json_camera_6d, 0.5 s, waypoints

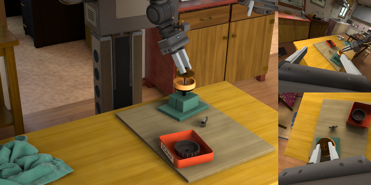R 156 -83 1578, 41 90 14, -58 37 -72, 25. L 458 -277 1670, -34 67 -66, -94 -24 23, 110. Base. Camera 812, 0 -89 -45
{"right": {"position": [0.156, -0.083, 1.578], "rotation": [0.704, -0.211, -0.678, -0.583, 0.373, -0.722], "gripper": 0.025}, "left": {"position": [0.458, -0.277, 1.670], "rotation": [0.006, -0.700, -0.714, -0.942, -0.244, 0.231], "gripper": 0.110}, "base": [0.000, 0.000, 0.000]}

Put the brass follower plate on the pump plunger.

{"right": {"position": [0.155, -0.074, 1.582], "rotation": [0.704, -0.211, -0.678, -0.584, 0.373, -0.722], "gripper": 0.017}, "left": {"position": [0.458, -0.277, 1.670], "rotation": [0.006, -0.700, -0.714, -0.942, -0.243, 0.231], "gripper": 0.110}, "base": [0.000, 0.000, 0.000]}
